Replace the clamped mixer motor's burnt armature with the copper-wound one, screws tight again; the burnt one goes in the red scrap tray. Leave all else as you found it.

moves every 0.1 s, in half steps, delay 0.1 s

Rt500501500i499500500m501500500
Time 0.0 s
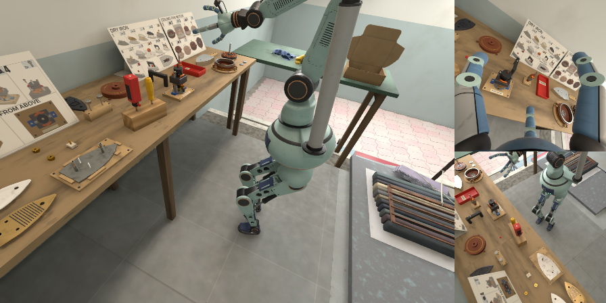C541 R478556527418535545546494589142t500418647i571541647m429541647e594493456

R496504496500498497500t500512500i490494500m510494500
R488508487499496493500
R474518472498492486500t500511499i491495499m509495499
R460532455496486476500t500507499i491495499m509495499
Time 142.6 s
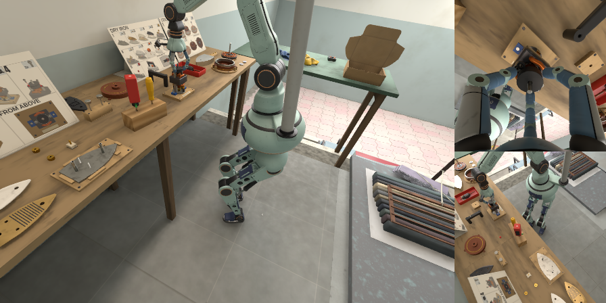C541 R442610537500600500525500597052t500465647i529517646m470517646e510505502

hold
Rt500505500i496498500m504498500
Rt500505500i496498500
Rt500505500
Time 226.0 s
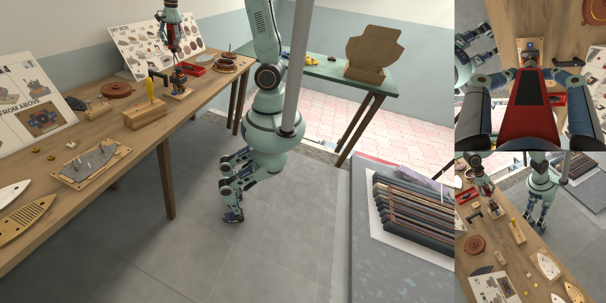C541 R439578531500600500447500585040t500470646i525514646m478513646e518500497

R502518499
R500522500
R499526498i468482481
R497528499
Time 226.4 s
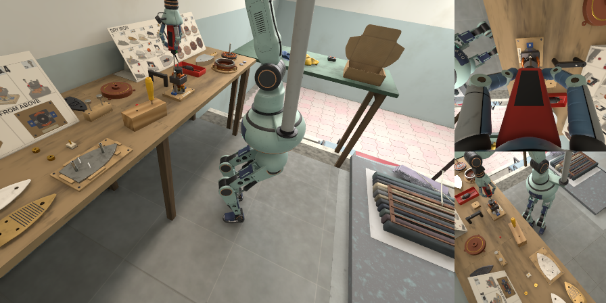C541 R439579530499600500447500585040t500470646i525515646m478513646e518500497

hold
hold
hold
R498526501
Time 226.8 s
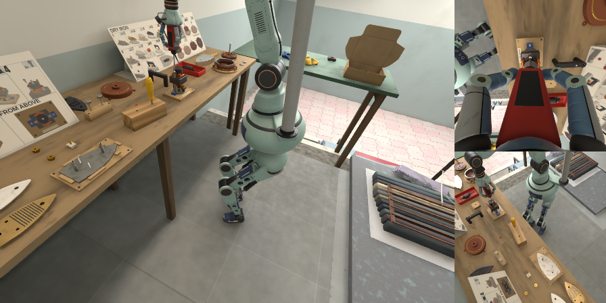C541 R439579530499600500447500585040t500470646i524515646m478513646e518500498

hold
hold
hold
hold
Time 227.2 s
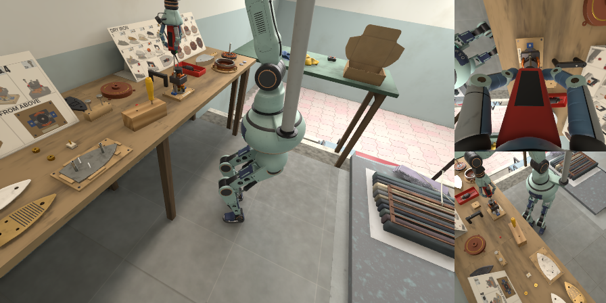C541 R439580530499600500447500585040t500470646i524515646m478513646e518500498

hold
hold
hold
hold
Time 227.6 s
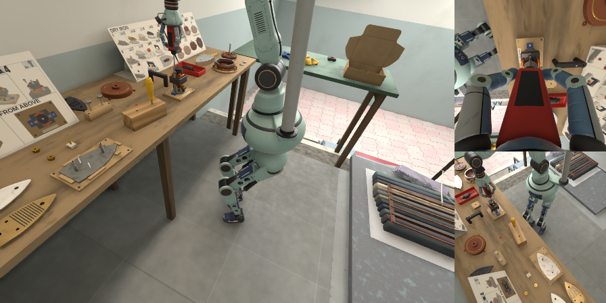C541 R439580530499600500447500585040t500470646i524515646m478513646e518500498

hold
hold
hold
hold
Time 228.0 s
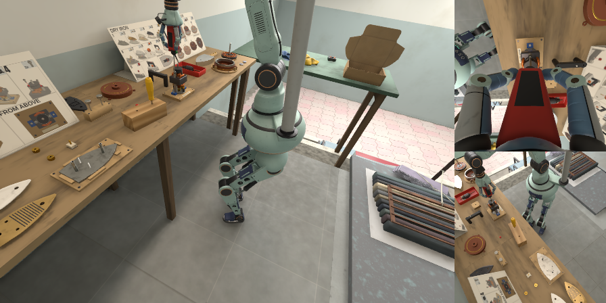C541 R439580530500600500447500585040t500470646i524515646m478513646e518500498

hold
hold
hold
hold
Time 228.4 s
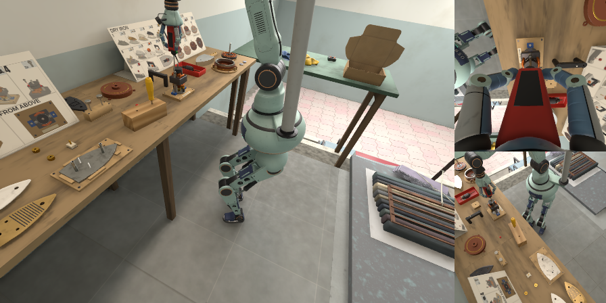C541 R440580530500600500446500584040t500470646i525514646m479514646e518500498

hold
hold
hold
hold
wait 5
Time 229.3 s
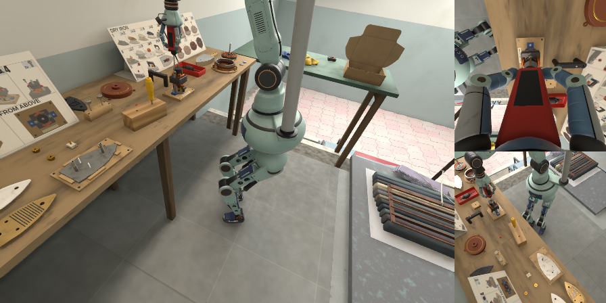C541 R440580530500600500445500584040t500470646i525514646m480514646e518500498

R497512499
R497502499
R498498501498498501500
R498494501498492501500
R498488501500488500500
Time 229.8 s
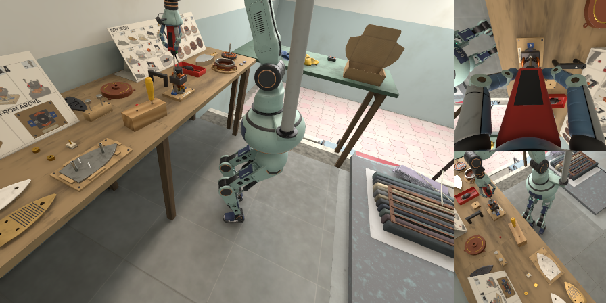C541 R439580530500600499442501582040t500470646i525515646m479513646e518500498

R500478500500486500500
R502466499500490500500
R503460501
R512450506
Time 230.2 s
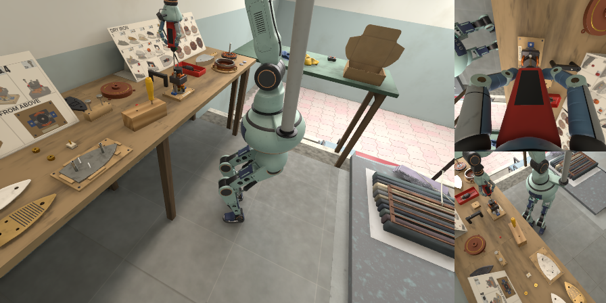C541 R439575530500600500437501577040t500470646i525515646m479513646e518500497

R524448513i469480480
R535466529
R538494544
R519518552500500500500
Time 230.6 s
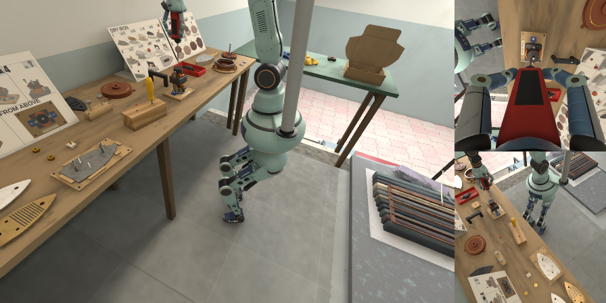C541 R445567535500600500437500577040t500470646i525514646m479513646e522498497

R497530551
R490532531m530484480
R495526511
R501514502
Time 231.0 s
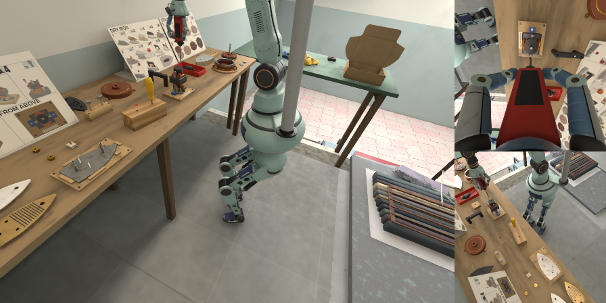C541 R445574544500600499437501577040t500470646i525514646m479514646e520499500

hold
hold
hold
R499508498
R497518499
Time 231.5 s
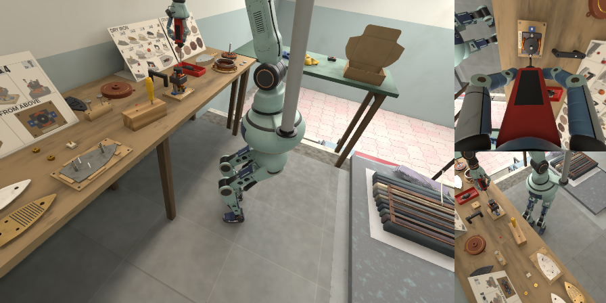C541 R445574544500600500437500577040t500470646i525514646m479514646e520499500

R497520499
R500516500
R500516500
R500518500
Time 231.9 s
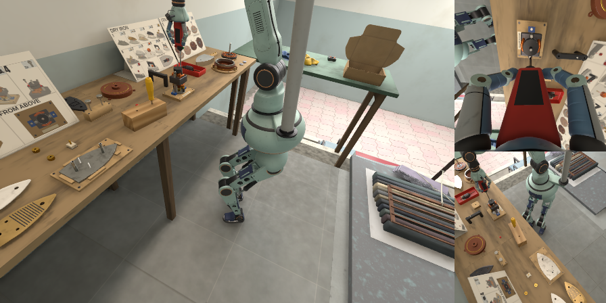C541 R445578544500600500437501577040t500470646i525514646m479514646e519500501

R500522500
R498528501i468482481m529482481
R497530499
hold
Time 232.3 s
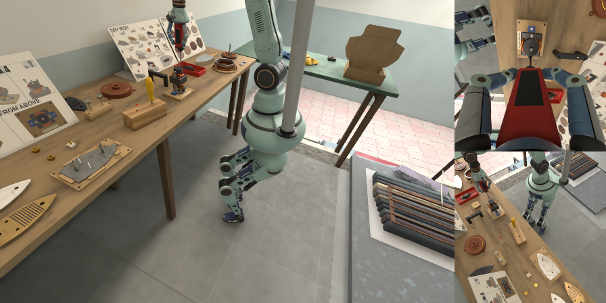C541 R445579544500600500437500577040t500470646i525514646m479513646e519500501

hold
hold
hold
hold
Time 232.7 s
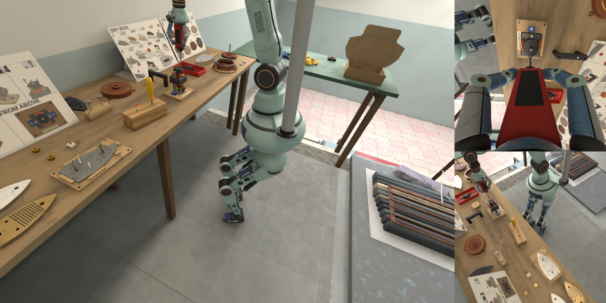C541 R445579544500600500437500577040t500470646i525515646m479513646e519500501

hold
hold
hold
hold
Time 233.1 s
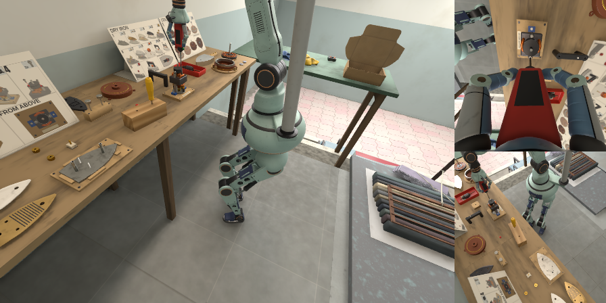C541 R445579544500600500437500577040t500470646i525515646m479513646e519500501

hold
hold
R498526501
hold
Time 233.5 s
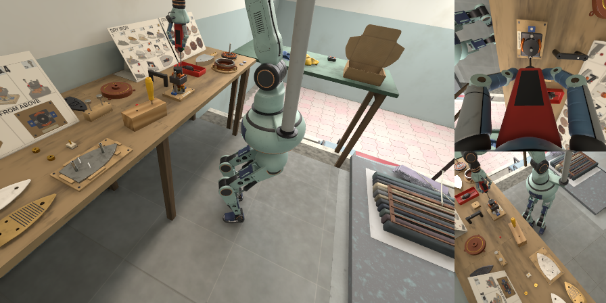C541 R445580544500600500437500577040t500470646i525515646m479513646e519500501

hold
hold
hold
hold
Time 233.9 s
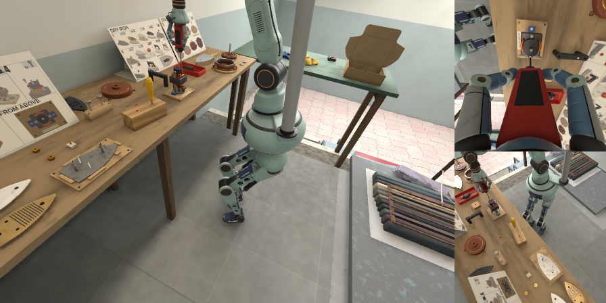C541 R445580544500600500437500577040t500470646i525515646m479513646e519500501

hold
hold
hold
R497522502497502499500
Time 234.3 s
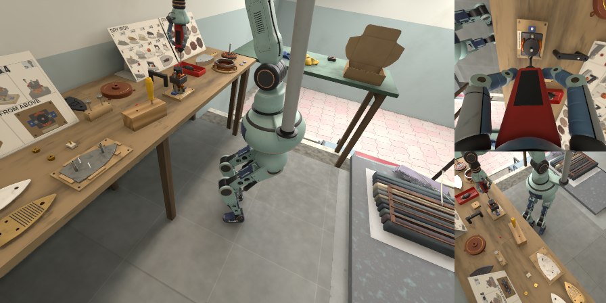C541 R446580544500600501435499576040t500470646i526514646m480514646e519500500

hold
hold
hold
hold
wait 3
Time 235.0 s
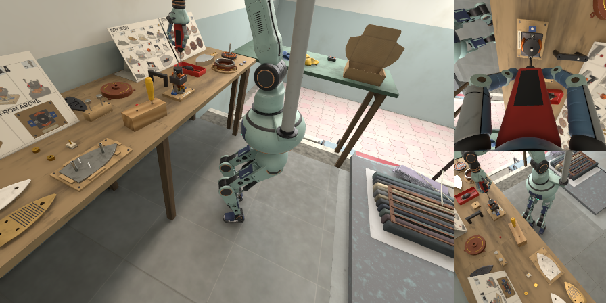C541 R445580544500600500435500576040t500470646i525514646m480514646e518500501

hold
R497520499
R497512499
R497502499
R497498499498496501500
R498494501498490501500
R500486500498488501500
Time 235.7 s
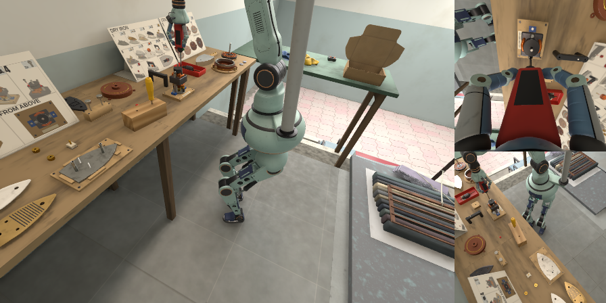C541 R445580544501600500434501575040t500470646i525514646m479514646e519500501

R500476500498486501500
R500464500501490502500
R500454500500494500500
R499440491500490500500
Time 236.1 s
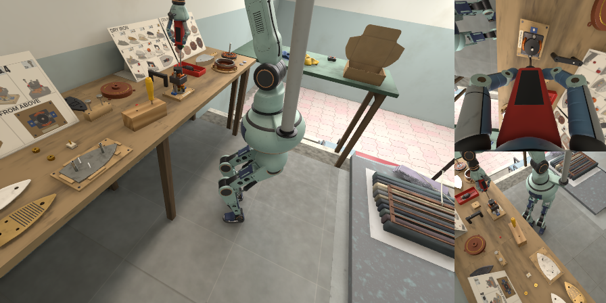C541 R445575544500600500427500568040t500470646i525515646m479513646e519500500

R496434481500482500500i469480480m530483480
R489432456500466500500
R483434434500452500500
R479440417500444500500
